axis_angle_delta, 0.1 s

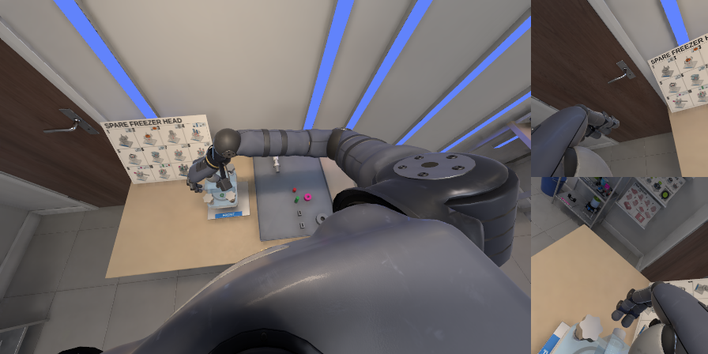R 419 18 241, 1 -1 -100, 33 94 -1, 46, tips 15 17 124, 24 77 125, 6 78 125, -9 40 65, -21 39 59. L 414 449 536, 0 0 -100, -100 0 0, 96, tips 15 12 123, 21 -106 124, 4 -106 125, -13 -107 122, -28 -104 102. Base. Head -29 62. Camera 106 -31 792, 41 -22 -89, -48 -88 0

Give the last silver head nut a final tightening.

right position: 1.7 -2.5 0.4; rotation: 0.01 0.02 1.00 18.0; thumb: 0.0 0.0 0.0; index: 0.0 0.0 0.0; middle: 0.0 0.0 0.0; ring: 0.0 0.0 0.0; little: 0.1 0.0 -0.1
left position: 0.0 0.0 0.0
base: 0.0 0.0 0.0
